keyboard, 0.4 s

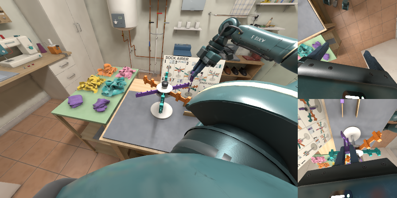R 236 265 469, -39 92 -1, 4 1 -100, 15. L -409 38 31, 0 100 0, -74 0 -67, 110. Base. Head -42 44. Camera 544, 0 69 72, 100 0 0

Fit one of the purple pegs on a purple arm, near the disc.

R> a54 f9 s4 q13 j1 x15
